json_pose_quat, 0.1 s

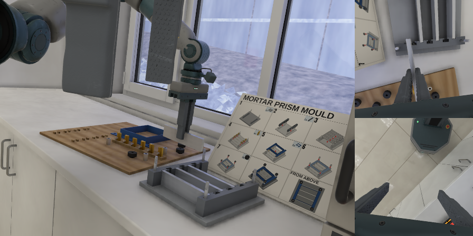R 496 -163 347, 0 0 -100, 0 100 0, 128. L 415 566 124, -2 1 -100, -54 -84 0, 10. Base. Camera 575 -384 361, -19 96 -19, 97 21 13
{"right": {"position": [0.496, -0.163, 0.347], "rotation": [0.001, 0.000, -1.000, 0.001], "gripper": 0.128}, "left": {"position": [0.415, 0.566, 0.124], "rotation": [0.001, -0.960, 0.280, 0.009], "gripper": 0.010}, "base": [0.000, 0.000, 0.000]}

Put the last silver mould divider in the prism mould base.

{"right": {"position": [0.496, -0.164, 0.347], "rotation": [0.001, 0.000, -1.000, 0.000]}, "left": {"position": [0.488, 0.527, 0.124], "rotation": [-0.001, -0.956, 0.293, 0.000], "gripper": 0.000}}
